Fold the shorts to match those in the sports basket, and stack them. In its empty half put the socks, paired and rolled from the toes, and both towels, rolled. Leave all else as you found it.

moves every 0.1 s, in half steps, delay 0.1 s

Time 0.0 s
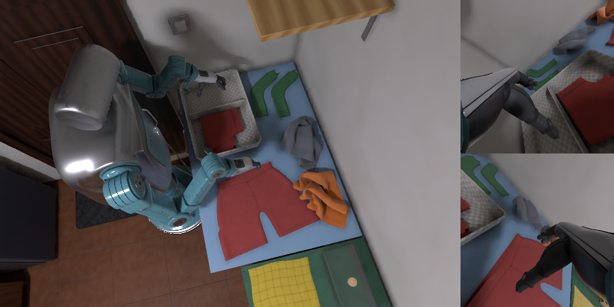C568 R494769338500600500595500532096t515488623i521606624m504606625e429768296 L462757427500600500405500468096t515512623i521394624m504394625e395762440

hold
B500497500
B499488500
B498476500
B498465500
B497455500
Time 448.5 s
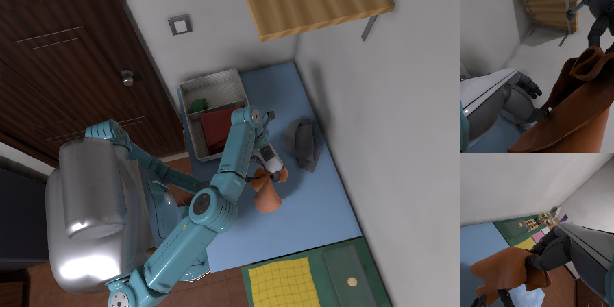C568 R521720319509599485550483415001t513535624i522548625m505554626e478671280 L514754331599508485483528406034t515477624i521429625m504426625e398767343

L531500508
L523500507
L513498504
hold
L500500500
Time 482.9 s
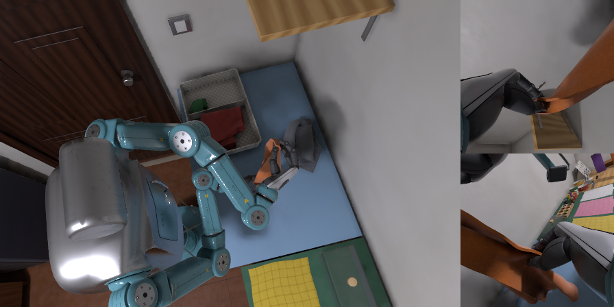C568 R513740317578537550549513414004t516533625i523551626m506552626e469750252 L524690331488489599401506488000t516464626i522450625m506449626e461673331

R499496491504500501500
R499500497m499488494
hold
hold
hold
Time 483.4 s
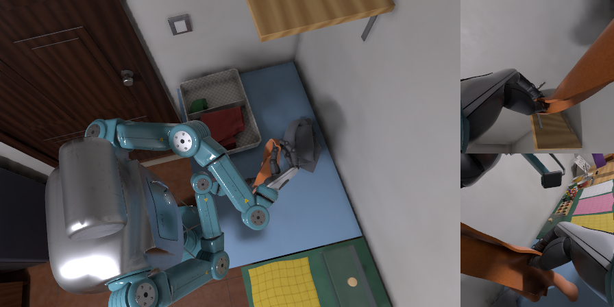C568 R513739315577537552549516415003t515533625i523551626m504552626e467751250 L525690331488489599401506488000t516464626i522450625m506449626e461673331

Ri496480490
hold
hold
hold
hold
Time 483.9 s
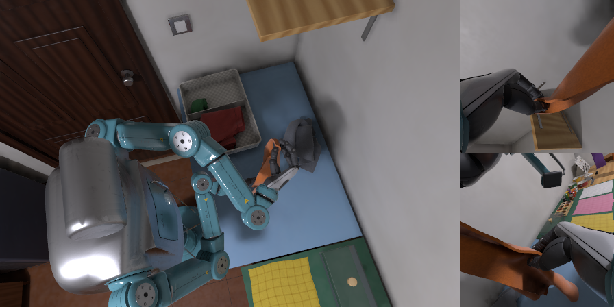C568 R513739315577537551549516414003t514533625i522551626m503552626e468751250 L524690331488489599401506488000t516464626i522450625m506449626e461673331

R501504511495502496500
R502510521490502493500e505490516
R503514528488502492500e508488520
R504512527488502492500e508486521
R502512526489502490500e506486521
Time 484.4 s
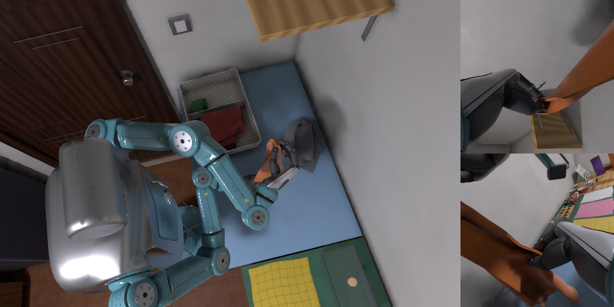C568 R514741320580536548549508413003t515533625i522552626m503552626e468750253 L524690331488489599401506488000t516464626i522450625m506449626e461673331

R501512523490502491500e504488520
R501508515494502494500
hold
hold
hold
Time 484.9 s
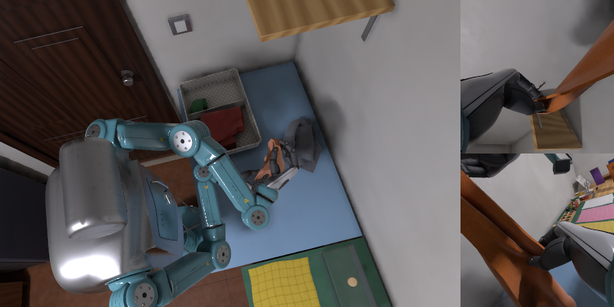C568 R514743323583534544547500412003t515533625i522552626m503552626e469747257 L525690331488489599401506488000t516464626i522450625m506449626e461673331

Rt503530488i497479491m501489494
Rt502521492i498489495m501496496
Rt500505498i499505500m501507499
Rt500497499i499507499m501513500
Rt500495500i501512499m501511500
